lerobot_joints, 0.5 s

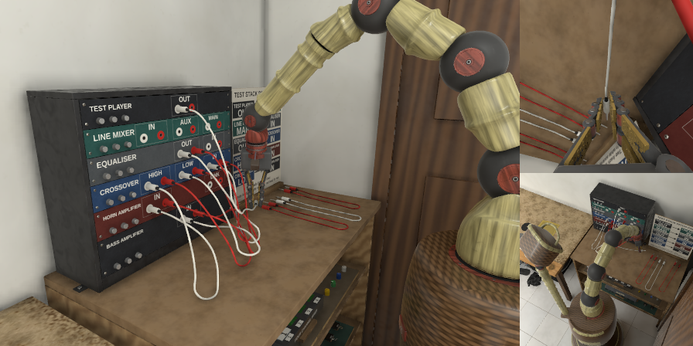R joints 26 27 21 86 -14 39 63, 605 -325 74, 4 -19 -98, 98 19 1, 12. Torso joints 138. Base. Camera 396 724 461, 18 -95 -27, -98 -18 0
{"j1.pos": 26.0, "j2.pos": 26.6, "j3.pos": 21.2, "j4.pos": 86.3, "j5.pos": -13.7, "j6.pos": 39.3, "j7.pos": 63.1, "grip.pos": 9, "t1.pos": 137.6, "forward.pos": 0.0, "left.pos": 0.0, "turn_left.pos": 0.0}

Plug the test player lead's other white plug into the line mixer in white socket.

{"j1.pos": 23.8, "j2.pos": 14.0, "j3.pos": 17.8, "j4.pos": 92.3, "j5.pos": -11.3, "j6.pos": 49.9, "j7.pos": 60.5, "grip.pos": 0, "t1.pos": 137.6, "forward.pos": 0.2, "left.pos": 0.0, "turn_left.pos": 0.0}
